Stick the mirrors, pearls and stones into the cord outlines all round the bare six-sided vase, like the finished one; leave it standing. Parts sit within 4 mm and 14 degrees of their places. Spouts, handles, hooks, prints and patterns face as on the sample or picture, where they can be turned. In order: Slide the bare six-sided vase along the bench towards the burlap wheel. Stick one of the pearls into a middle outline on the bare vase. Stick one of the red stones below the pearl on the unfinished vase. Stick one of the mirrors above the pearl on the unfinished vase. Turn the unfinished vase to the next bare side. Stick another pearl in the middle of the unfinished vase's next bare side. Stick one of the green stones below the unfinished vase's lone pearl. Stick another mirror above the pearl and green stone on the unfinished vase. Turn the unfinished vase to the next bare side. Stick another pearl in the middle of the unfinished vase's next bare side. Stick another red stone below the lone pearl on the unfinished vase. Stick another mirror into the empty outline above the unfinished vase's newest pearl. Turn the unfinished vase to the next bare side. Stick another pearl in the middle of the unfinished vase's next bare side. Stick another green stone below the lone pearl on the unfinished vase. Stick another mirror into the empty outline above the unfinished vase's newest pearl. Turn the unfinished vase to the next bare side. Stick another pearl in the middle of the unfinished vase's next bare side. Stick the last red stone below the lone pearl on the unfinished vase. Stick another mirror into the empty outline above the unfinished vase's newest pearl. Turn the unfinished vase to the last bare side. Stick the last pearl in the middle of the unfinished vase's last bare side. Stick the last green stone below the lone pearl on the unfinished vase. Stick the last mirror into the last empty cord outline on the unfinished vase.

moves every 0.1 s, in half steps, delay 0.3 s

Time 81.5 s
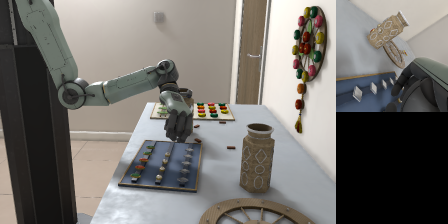C517 R506593478485595473537480409006t522538628i524574630m508552590r487549580e416565523

R459506520513522474500
R459506520513524474500
R459508520515524476500
R459508520515522476500
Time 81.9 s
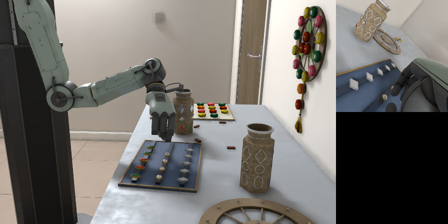C517 R497594484501599484517484403006t522538628i524574630m508552590r487549580e405567523

R459508520513522474500
R459508520513522474500
R462506519511520478500
R470506516510516482500
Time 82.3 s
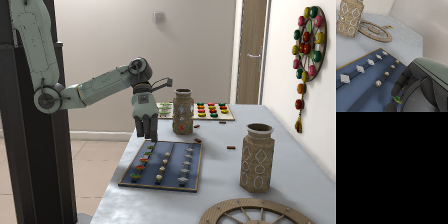C517 R489596489519598492497493400006t522538628i524574630m508552590r487549580e393569524

R484504509506510489500
hold
hold
hold
